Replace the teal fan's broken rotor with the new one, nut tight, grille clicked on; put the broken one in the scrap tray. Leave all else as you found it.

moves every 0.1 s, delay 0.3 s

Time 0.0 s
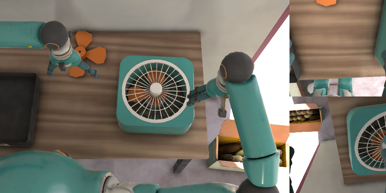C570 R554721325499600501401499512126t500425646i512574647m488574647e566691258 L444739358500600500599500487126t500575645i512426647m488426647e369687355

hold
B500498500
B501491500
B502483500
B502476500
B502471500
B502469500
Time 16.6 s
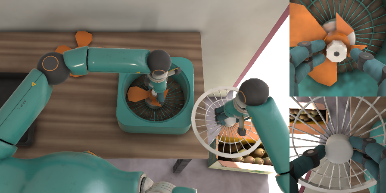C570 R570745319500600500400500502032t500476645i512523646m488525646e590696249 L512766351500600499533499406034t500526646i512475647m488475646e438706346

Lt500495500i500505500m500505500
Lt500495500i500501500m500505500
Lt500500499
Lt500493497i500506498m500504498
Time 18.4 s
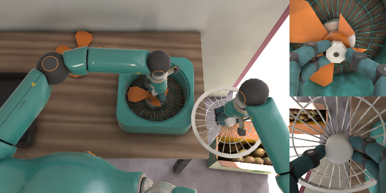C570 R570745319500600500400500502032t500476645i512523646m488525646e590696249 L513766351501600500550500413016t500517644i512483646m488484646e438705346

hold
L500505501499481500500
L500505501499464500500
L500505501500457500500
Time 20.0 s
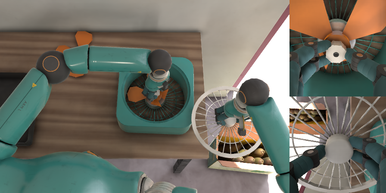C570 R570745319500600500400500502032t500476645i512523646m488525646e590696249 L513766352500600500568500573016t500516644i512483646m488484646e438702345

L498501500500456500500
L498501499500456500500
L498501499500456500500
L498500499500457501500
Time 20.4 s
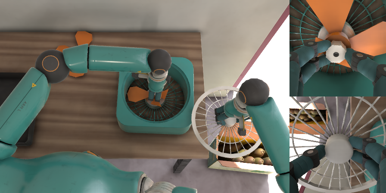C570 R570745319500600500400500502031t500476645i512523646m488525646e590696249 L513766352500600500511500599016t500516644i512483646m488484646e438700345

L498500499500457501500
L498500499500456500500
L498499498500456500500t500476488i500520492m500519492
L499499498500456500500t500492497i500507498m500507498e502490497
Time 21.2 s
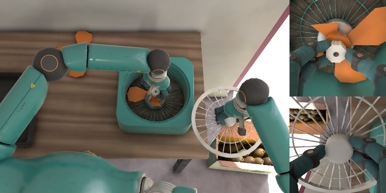C570 R570745319500600500400500502031t500476645i512523646m488525646e590696249 L512766352500600500408500540018t500517645i512482646m488483646e438695344

L500500500t500508500i500493500m500493500
Li500493500m500492500
Li500496500
Lm500497500
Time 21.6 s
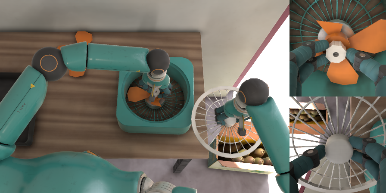C570 R570745319500600500400500502031t500476645i512523646m488525646e590696249 L512766352501600500403501526025t500521645i512478647m488480646e438694344

L500500500500515500500
L500500500500537500500m500501500
L501500501500550500500t500500501
L501501501500553500500
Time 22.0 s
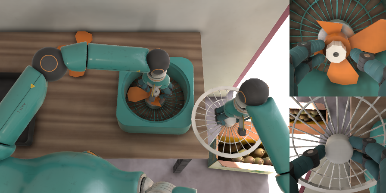C570 R570745319500600500400500502031t500476645i512523646m488525646e590696249 L512766352501600500404501528037t500527645i512473647m488473646e438694344

L501501500500554500500
L501500501500554500500
L501500501500554500500
L500500500500553499500
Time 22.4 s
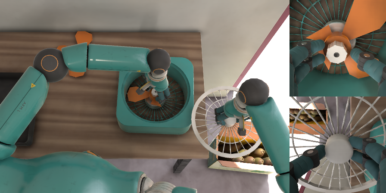C570 R570745319500600500400500502031t500476645i512523646m488525646e590696249 L512766352500600500447500585037t500527646i512473647m488474646e438697344

L501500499500553499500
L501500500500554500500
L501500500500554500500
L501500500500553500500
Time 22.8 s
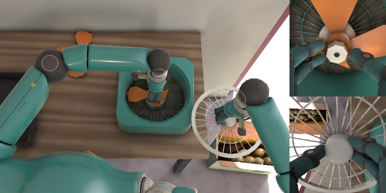C570 R570745319500600500400500502031t500476645i512523646m488525646e590696249 L512766352500600500532500595037t500527646i512473647m488474646e438700345

L501501499500554500500
L501501499500554500500
L500500499500554500500
L500500499500554500500
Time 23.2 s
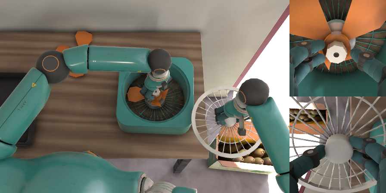C570 R570745319500600500400500502031t500476645i512523646m488525646e590696249 L513766352500600500586500552037t500527646i512473647m488474646e438702345

L500500499500553499500
L500500499499553500500
L499500500500554500500
L499500500500554500500
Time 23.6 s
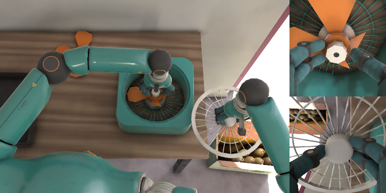C570 R570745319500600500400500502031t500476645i512523646m488525646e590696249 L513766352500600500597500475037t500527646i512473647m488474646e438703345

L499500500500554500500
L500500500499554500500
L500500500499553500500
L499500500500553499500t500498500i500502500m500501500
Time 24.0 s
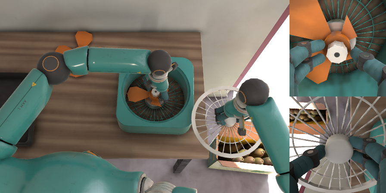C570 R570745319500600500400500502031t500476645i512523646m488525646e590696249 L513766352500600500550500413037t500527646i512473647m488474646e438705346

L499500500500554499500t500494500i500505500m500504500
L499500501500554500500
L500500500500554500500t500494500i500505500m500504500
L500500500500553500500t500494500i500505500m500504500
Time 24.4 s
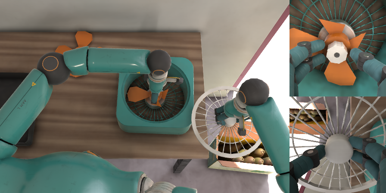C570 R570745319500600500400500502031t500476645i512523646m488525646e590696249 L512766352501600500473500404035t500526646i512474647m488474646e438706346

L499500501500538500500t500499499i500505500m500504500
L500500501500517500500i500505500m500504500
Li500505500m500504500
L500500500i500500499m500504500
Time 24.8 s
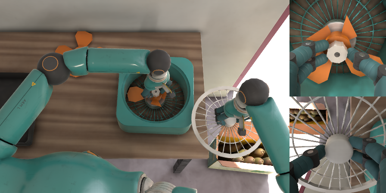C570 R570745319500600500400500502031t500476645i512523646m488525646e590696249 L512766352500600500414500449024t500520646i512480647m488479646e437707346

L500500500500499500500m500504500
L500500500500484500500t500501500m500504500
L500500499500463500500t500496499i500505499m500503499
L500500499500450500500t500488496i500511497m500508497
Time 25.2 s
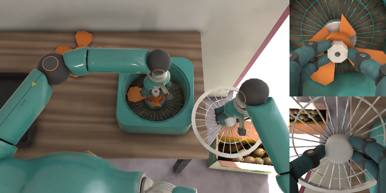C570 R570745319500600500400500502031t500476645i512523646m488525646e590696249 L512766352500600500410500456022t500522645i512482647m488483646e437707346

L500500499500446500500t500486495i500512497m500509496
L500500499500446500500m500510496
L501500499500447500500
L501500499500446501500t500488496
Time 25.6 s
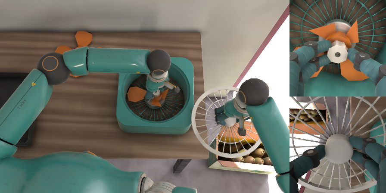C570 R570745319500600500400500502031t500476645i512523646m488525646e590696249 L512766352500600500456500410019t500520645i512483646m488484646e437707346

L501500499500446501500
L501500500500447500500t500487495i500512496m500510496
L502500500500446500500t500485494i500514495m500512495e501493498
L502500500500446500500t500483493i500515494m500513495
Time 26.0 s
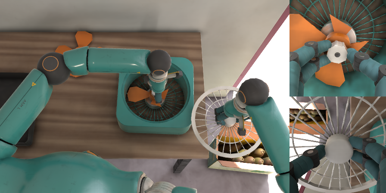C570 R570745319500600500400500502031t500476645i512523646m488525646e590696249 L512766352500600500523500403019t500520645i512483646m488484646e438706346

L502500500500446500500i500516494m500514495
L501499501500446500500
L501499501500446500500
L501500501501446500500
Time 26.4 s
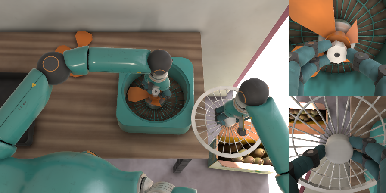C570 R570745319500600500400500502031t500476645i512523646m488525646e590696249 L513766352500600500590500457018t500519644i512483646m488484646e438704345

L501500501501446500500
L501499501500446500500
L501499502500446500500
L501500502501447500500
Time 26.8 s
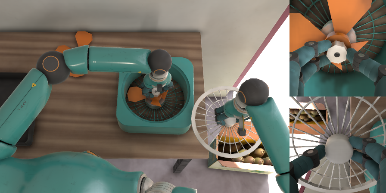C570 R570745319500600500400500502031t500476645i512523646m488525646e590696249 L513766352500600500597500525018t500519644i512483646m488484646e438702345

L500499502501447500500
L500499502500446499500
Rt500530487m500471487 L500500502500446500500
L500499501501446500500
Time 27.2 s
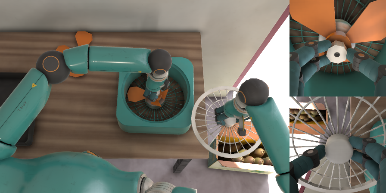C570 R570745319500600500400500502031t500476645i512523646m488525646e590696249 L513766352499600500550500586018t500519645i512483646m488484646e439701345

L500499501501446500500
L500499501500445500500
L499499501500446500500t500485494i500515494m500512495
L499500501501446500500t500493498i500507498m500505498
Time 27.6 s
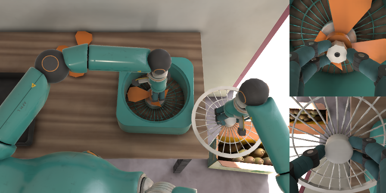C570 R570745319500600500400500502031t500475645i512523646m488525646e590696249 L512766352500600500465500593018t500519645i512483646m488485646e438698345

L499499501500447500500t500501500i500499500m500499500
L499499501500462500500t500502500i500498500m500498500
L500500501500483501500t500503500i500497500m500497500
Lt500504500i500497500m500497500
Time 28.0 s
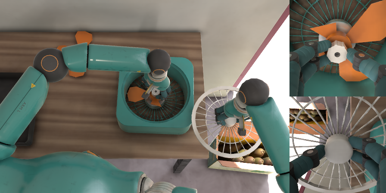C570 R570745319500600500400500502031t500475645i512523646m488525646e590696249 L512766352501600500413500549019t500520645i512483646m488484646e438696344

L500500500500500500500t500506500i500493500m500492500
Lt500504500
Lt500503500
hold
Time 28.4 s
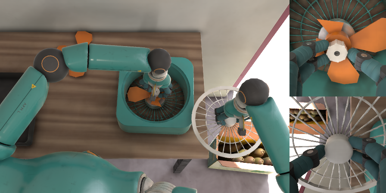C570 R570745319500600500400500502031t500475645i512523646m488525646e590696249 L512766352500600500403500526028t500524645i512478647m488479647e439695344

L500500500500516500500
L500500500500539500500
L500500500500552500500
L500501501500555500500
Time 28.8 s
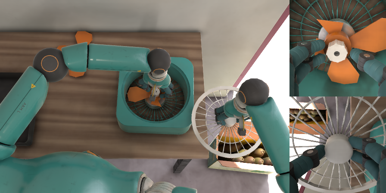C570 R570745319500600500400500502031t500475645i512523646m488525646e590696249 L512766352500600500404500528036t500527645i512474647m488474647e439695344

L501500501500555500500
L501500500500556500500
L501500500499556500500
L501500500500555500500
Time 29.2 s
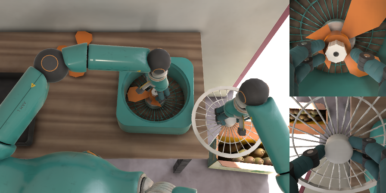C570 R570745319500600500400500502031t500475645i512523646m488525646e590696249 L512766353500600500449500586037t500527645i512473647m488474647e438698345

L501500499500555500500
L501500499500556500500
L501501499500556500500
L501500499500555500500
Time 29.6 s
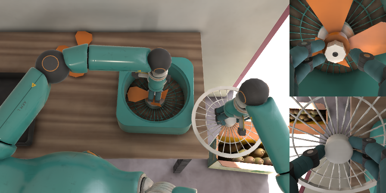C570 R570745319500600500400500502031t500475645i512523646m488525646e590696249 L513766353500600500528500596037t500527645i512473647m488474647e438700345

L500500499499555500500
L500500499499556500500
L500500499500556499500
L500500500500555499500
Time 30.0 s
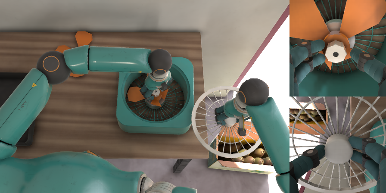C570 R570745319500600500400500502031t500475645i512523646m488525646e590696249 L513766352500600500590500544037t500527645i512473647m488474647e439702345

L499500500500555500500
L499500499500555500500
L500500499500556500500
L500500500500556500500
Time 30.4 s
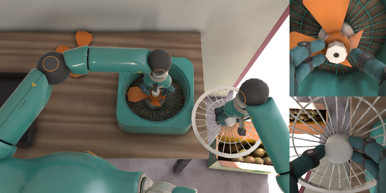C570 R570745319500600500400500502031t500475645i512523646m488525646e590696249 L513766352500600500594500465037t500527645i512473647m488474647e438704346

L499500500500556500500
L499500500499555500500
L499500500499555500500
L499500500500555500500t500499500i500502500m500502500
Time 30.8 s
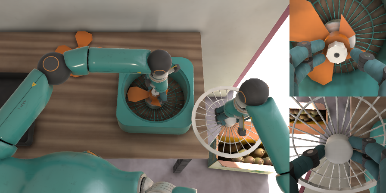C570 R570745319500600500400500502031t500475645i512523646m488525646e590696249 L513766352500600500527500404037t500527645i512473647m488474647e438705346

L499500500500556499500t500496500i500505500m500505500
L499500500500556499500
L499500500500556500500t500496500i500505500m500505500
L500500501500555500500t500496500i500505500m500505500
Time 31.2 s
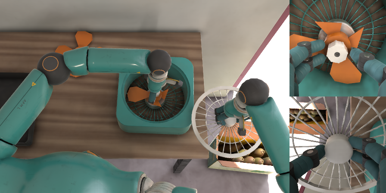C570 R570745319500600500400500502031t500475645i512523646m488525646e590696249 L512766352500600500458500409036t500527645i512474647m488475647e438706346

L500500500500539500500t500496500i500505500m500505500
L500500500500517500500t500496500i500505500m500505500
Lt500496501i500501500m500505500
Lt500500501i500502499m500501499
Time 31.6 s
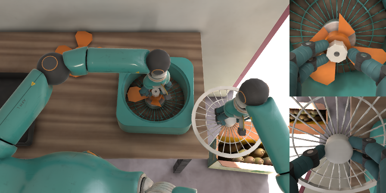C570 R570745319500600500400500502031t500475645i512523646m488525646e590696249 L512766352500600500406500467025t500522645i512480647m488480647e437707347

L500500500500499500500t500493497i500507497m500506497
L500501500500484500500t500488494i500512496m500510496
L500500499500462500500t500487494
L500499499500448500500m500510497
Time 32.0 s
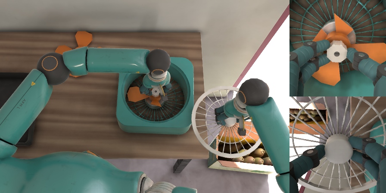C570 R570745319500600500400500502031t500475645i512523646m488525646e590696249 L512766352500600500403500474021t500520646i512481647m488482647e437707347

L501499499500444500500
L501499499500444500500
L501499499500445500500
L501499500500445500500
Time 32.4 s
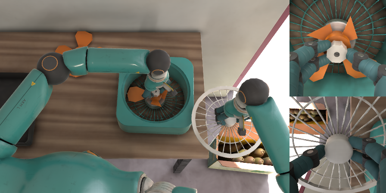C570 R570745319500600500400500502031t500475645i512523646m488525646e590696249 L512766352500600500433500426018t500518645i512483646m488484646e437707347

L501500500500445500500
L501500500500444500500e502494499
L501499500500444500500t500485494i500512496m500512496
L501499500500444500500
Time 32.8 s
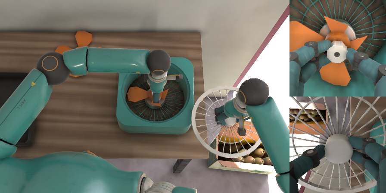C570 R570745319500600500400500502031t500475645i512523646m488525646e590696249 L512766352500600500508500400018t500519645i512483646m488484646e437706346

L501499501500444500500t500483493i500514495m500513495
L501499501500444500500
L501499501500444500500m500514495
L501499501500444500500
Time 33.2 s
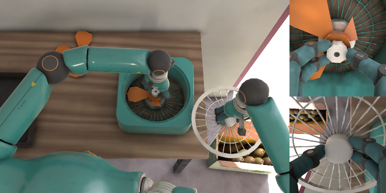C570 R570745319500600500400500502031t500475645i512523646m488525646e590696249 L513766352500600500579500438018t500518645i512483646m488484646e438704346

L500499501500445500500
L500499501500445500500
L500499501500444500500
L500499501500444500500
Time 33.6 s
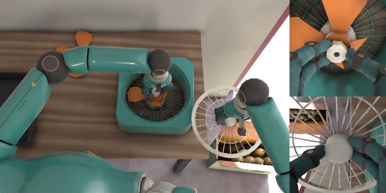C570 R570745319500600500400500502031t500475645i512523646m488525646e590696249 L513766352500600500599500516017t500518645i512483646m488484646e438703346

L499499501500445500500
L499499501500444500500
L499499501500444501500
L499499501500444501500
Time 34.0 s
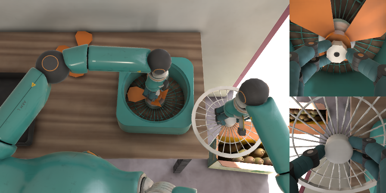C570 R570745319500600500400500502031t500475645i512523646m488525646e590696249 L513766352500600500556500583017t500518645i512483646m488484646e438702345

L499499500500444500500
L499499500501444500500
L499499500500445500500t500484493i500513495m500512495e500490498
L499499500500445500500t500493497i500506498m500506498
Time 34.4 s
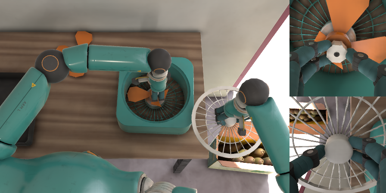C570 R570745319500600500400500502031t500475645i512523646m488525646e590696249 L512766352500600500467500594017t500518645i512483646m488484646e438699345

L499499500500445501500t500501500i500499500m500499500
L499499500500461501500t500502500i500498500m500498500
L500500500500482500500t500503500i500497500m500497500
L500500500t500504500i500497500m500497500
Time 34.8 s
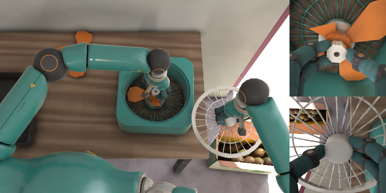C570 R570745319500600500400500502031t500475645i512523646m488525646e590696249 L512765352500600500413500550018t500519645i512483646m488484646e438696344

Lt500507500i500492500m500491500
Li500492500m500493500
Li500495500
Lt500502501
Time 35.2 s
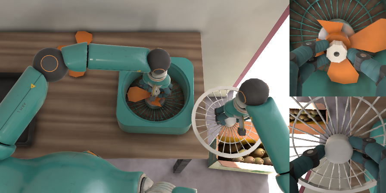C570 R570745319500600500400500502031t500475645i512523646m488525646e590696249 L512765352500600500403500526026t500522645i512479647m488480646e439695344

L500500500500510500500m500499500
L500500500500531500500
L500500500500547500500
L500500500500553500500
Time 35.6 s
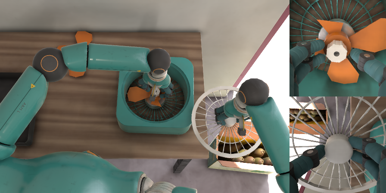C570 R570745319500600500400500502031t500475645i512523646m488525646e590696249 L512765352500600500404500528037t500528645i512473647m488474647e438695344

L501500501500554500500
L501500501500554500500
L501501500500554500500
L501500500499554500500
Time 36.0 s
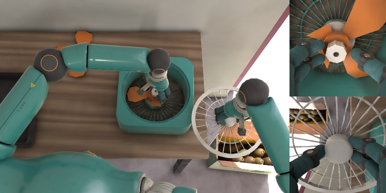C570 R570745319500600500400500502031t500475645i512523646m488525646e590696249 L512765352500600500443500582038t500528646i512473647m488474647e438697344

L501500500500553500500
L501500499500554500500
L501500499500554500500
L500500500500554500500
